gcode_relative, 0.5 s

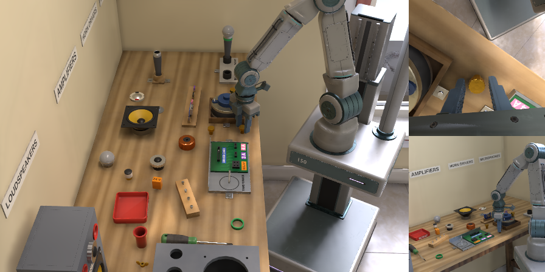R 206 -292 30, 0 -1 -100, 38 92 -1, 35. Base. Camera 1470 295 1153, -66 -39 -64, -51 86 0

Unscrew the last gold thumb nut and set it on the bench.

G91 G1 X-1.9 Y-1.3 Z22.6 A-0.4 B-0.3 C-9.8 S35.1
